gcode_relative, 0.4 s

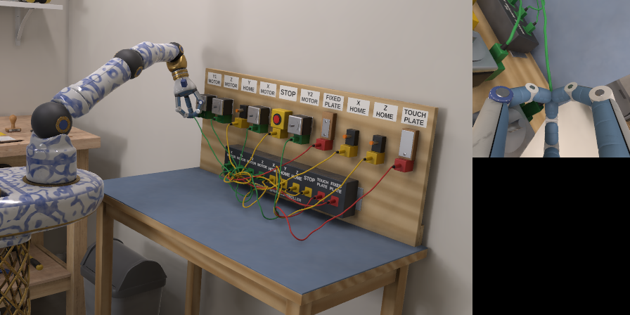R 663 118 216, 10 -43 -90, -39 81 -43, 1, tips 0 -8 132, 8 4 132, -7 5 133. Base. Camera -693 -1588 582, 66 71 -23, 74 -67 7

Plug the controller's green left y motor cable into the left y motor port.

G91 G1 X2.4 Y0.6 Z1.7 A11.2 B-7.5 C1.1 S0.0
